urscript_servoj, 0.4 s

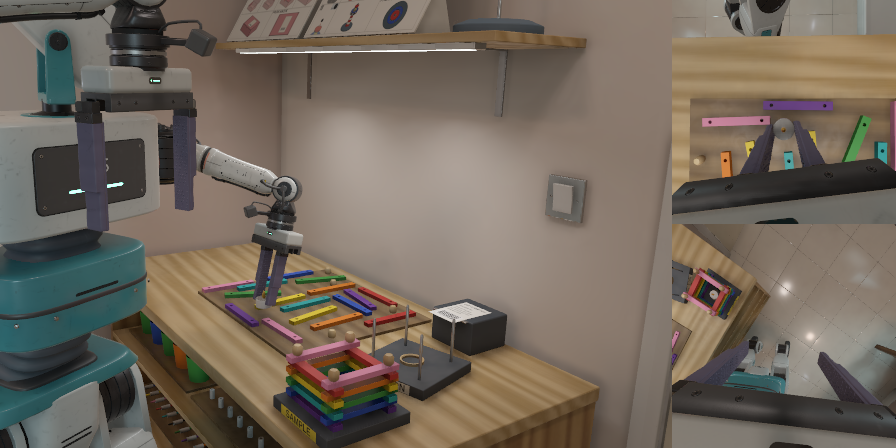R joints 137 31 -100 101 -47 98 -110, 355 -110 405, 0 0 -100, 0 -100 0, 128. L joints 93 136 -111 116 -89 83 -128, 89 518 56, -8 -23 -97, -95 31 1, 36. Torso joints 385. Base. Camera 925 -667 572, -47 85 -23, 87 49 3
servoj([2.3967, 0.5347, -1.7376, 1.7627, -0.8277, 1.7025, -1.9235]) # right
rq_move(0) # right
servoj([1.6189, 2.3674, -1.9347, 2.0303, -1.5591, 1.4415, -2.2293]) # left
rq_move(183) # left
set_torso([0.385])
set_base([0.000, 0.000, 0.0000])

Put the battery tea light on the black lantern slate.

servoj([2.3931, 0.5376, -1.7404, 1.7714, -0.8317, 1.6949, -1.9215]) # right
servoj([1.6802, 2.1464, -1.8075, 2.0324, -1.4712, 1.5698, -1.9701]) # left
rq_move(190) # left
set_torso([0.389])
